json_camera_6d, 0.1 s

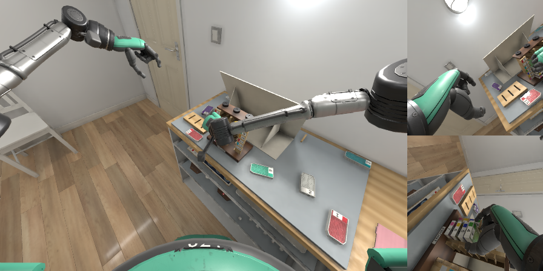R 63 -19 593, 47 19 86, -68 -54 49, 38, tips 15 10 124, 14 83 126, 6 43 73, -10 41 64, -21 39 58. L -206 -259 531, 28 50 82, -78 62 -11, 38, tips 15 -10 124, 15 -83 125, 6 -44 74, -10 -40 66, -22 -39 59. Base. Head 0 45. Camera 549, 0 -68 -73
{"right": {"position": [0.063, -0.019, 0.593], "rotation": [-0.563, 0.816, 0.128, -0.678, -0.545, 0.493], "gripper": 0.038, "thumb": [0.015, 0.010, 0.124], "index": [0.014, 0.083, 0.126], "middle": [0.006, 0.043, 0.073], "ring": [-0.010, 0.041, 0.064], "little": [-0.021, 0.039, 0.058]}, "left": {"position": [-0.206, -0.259, 0.531], "rotation": [0.560, 0.608, -0.563, -0.779, 0.618, -0.107], "gripper": 0.038, "thumb": [0.015, -0.010, 0.124], "index": [0.015, -0.083, 0.125], "middle": [0.006, -0.044, 0.074], "ring": [-0.010, -0.040, 0.066], "little": [-0.022, -0.039, 0.059]}, "base": [0.000, 0.000, 0.000], "head": [0.001, 0.785]}

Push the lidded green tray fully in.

{"right": {"position": [0.062, -0.019, 0.592], "rotation": [-0.563, 0.816, 0.128, -0.678, -0.545, 0.493], "gripper": 0.038, "thumb": [0.015, 0.010, 0.124], "index": [0.015, 0.083, 0.126], "middle": [0.006, 0.044, 0.074], "ring": [-0.010, 0.041, 0.065], "little": [-0.021, 0.039, 0.059]}, "left": {"position": [-0.206, -0.259, 0.531], "rotation": [0.560, 0.608, -0.563, -0.779, 0.618, -0.107], "gripper": 0.038, "thumb": [0.015, -0.010, 0.124], "index": [0.015, -0.083, 0.125], "middle": [0.006, -0.044, 0.074], "ring": [-0.010, -0.040, 0.066], "little": [-0.021, -0.039, 0.059]}, "base": [0.000, 0.000, 0.000], "head": [0.000, 0.785]}
